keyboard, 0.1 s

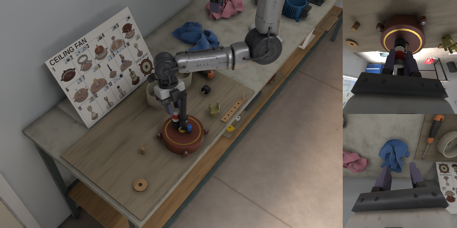R 187 858 1273, 0 100 0, -42 0 -91, 45. L 6 964 807, 17 95 -27, 85 0 52, 24. Base. Camera 1105, 0 78 63, 100 0 0

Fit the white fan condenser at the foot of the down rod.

L> f6 x24
